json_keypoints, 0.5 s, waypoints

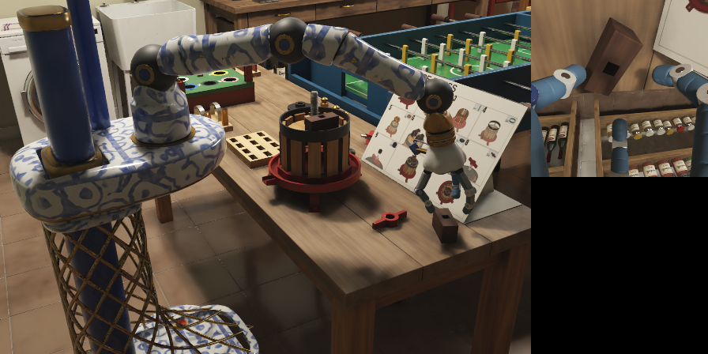R 547 -497 84, 17 -16 -97, 86 -47 22, 71, tips 0 -44 147, 37 22 147, -38 22 146. Base. Camera -315 -1265 707, 41 79 -45, 88 -48 -4
{"arm": {"points": [527.4, -477.7, 201.2, 508.2, -475.4, 74.2, 586.4, -518.1, 94.5], "thumb": [0.0, -44.2, 146.8], "index": [37.5, 21.8, 146.7], "middle": [-37.6, 21.9, 146.3]}, "base": [0.0, 0.0, 0.000]}

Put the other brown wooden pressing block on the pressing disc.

{"arm": {"points": [530.1, -476.3, 151.4, 510.9, -474.0, 24.5, 589.1, -516.7, 44.8], "thumb": [0.0, -44.4, 146.9], "index": [37.0, 21.5, 146.7], "middle": [-37.8, 21.5, 146.4]}, "base": [-0.1, 0.1, 0.000]}
